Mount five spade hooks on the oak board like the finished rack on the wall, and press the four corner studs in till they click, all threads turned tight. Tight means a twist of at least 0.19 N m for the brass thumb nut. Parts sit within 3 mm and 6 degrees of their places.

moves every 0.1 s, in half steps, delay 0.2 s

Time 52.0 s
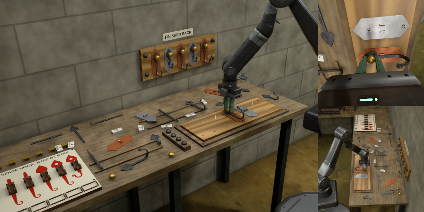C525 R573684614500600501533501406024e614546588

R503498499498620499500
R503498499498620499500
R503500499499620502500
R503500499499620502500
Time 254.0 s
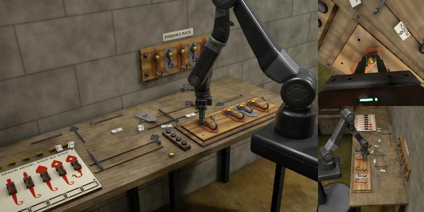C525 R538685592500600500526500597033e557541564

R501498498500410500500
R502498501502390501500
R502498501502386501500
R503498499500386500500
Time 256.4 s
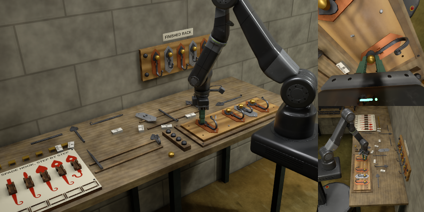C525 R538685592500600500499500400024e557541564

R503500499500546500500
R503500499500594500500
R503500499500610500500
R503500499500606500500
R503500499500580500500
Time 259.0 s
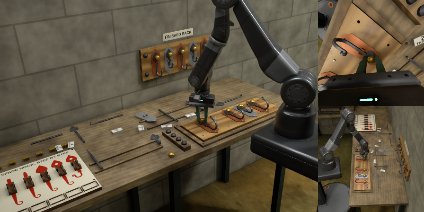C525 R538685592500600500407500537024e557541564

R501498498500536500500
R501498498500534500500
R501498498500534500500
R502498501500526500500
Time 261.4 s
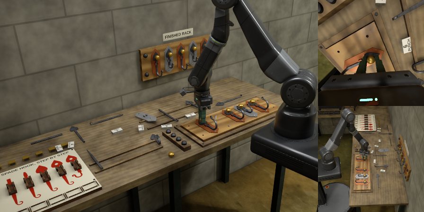C525 R538685592500600500487500599024e557541564

R500498500500536500500
R502498501500534500500
R503500499500532500500
R503500499502522501500
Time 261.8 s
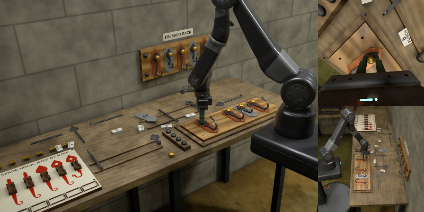C525 R538685592501600500513500599024e557541564

hold
R503498499500504500500
hold
hold
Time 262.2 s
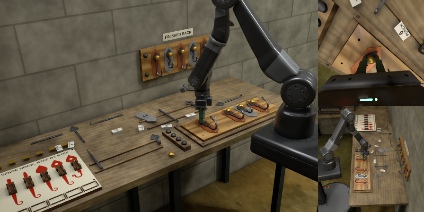C525 R538685592500600501524499597024e557541564

R503498499500500500510
R503498499500500500509
hold
hold
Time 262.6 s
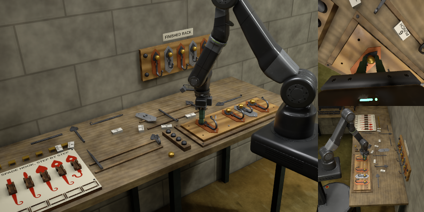C525 R538685592500600500525500597034e557541564

R503500499500494500500
R503500499500456500500
R502498501500416500500
R500496500499398502500
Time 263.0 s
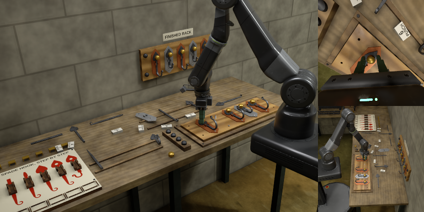C525 R538686592501600500512500599033e557541564

R501496498499394502500
R503498499500392500500
R503498499500392500500
R501498498500394500500
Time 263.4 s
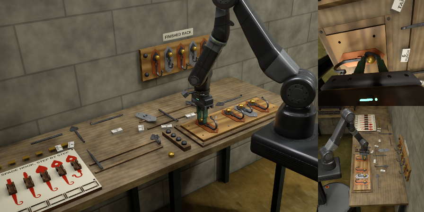C525 R538685592500600500438500579033e558540564

R501498498500394500500
R503500499500394500500
R503500499500394500500
R503498499500392500500
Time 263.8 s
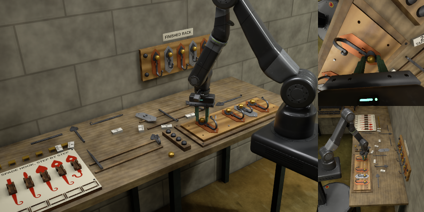C525 R538685592500600500401500511033e558540564

R501498498500400500492
R502498501500438500500
R502500501500478500500
hold
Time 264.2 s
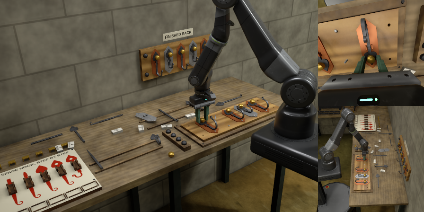C525 R538685592500600500415500447033e558540564

R501498498500500500492
R503498499
R503498499500500500492
hold
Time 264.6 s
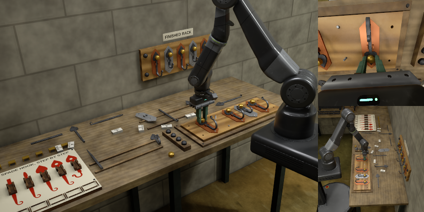C525 R538685592500600500416500446024e558540564

hold
R503498499500516500500
R503498499500530500500
R503498499500536500500
R503498499502534501500
R503498499502526501500
R503498499500498500500
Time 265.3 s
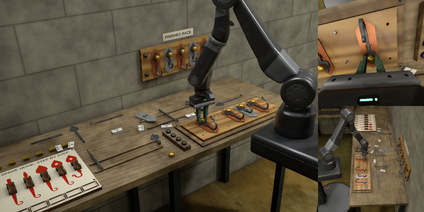C525 R538685592500600500407500464024e558540564

hold
hold
hold
R503498499500500500500
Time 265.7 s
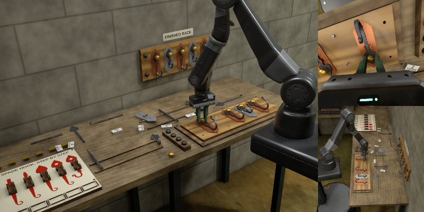C525 R538685592500600500406500466024e558540564

hold
R503498499500516500500
R503498499500538500500
R503498499500554500500
R503498499500558500500
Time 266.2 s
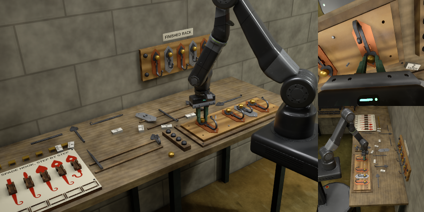C525 R538685592500600500403500478024e558540564

R503498499500556500500
R503498499500556500500
R502500501500556500500
R503500499500554500518
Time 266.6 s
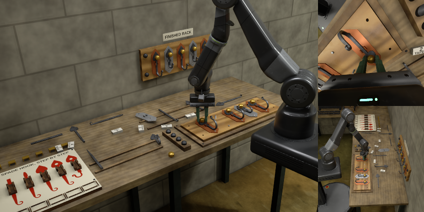C525 R538685592500600500402500520024e558540564

R503498499502540501500
R501498498502518501500
R501498498500506500500
hold
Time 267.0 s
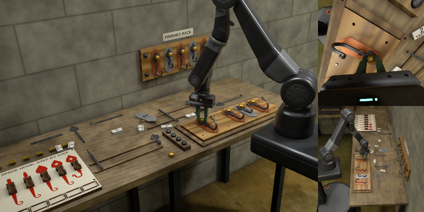C525 R538685592500600500411500545042e558540564

hold
R503484499
R499468502500498500500
R477450513500490500500
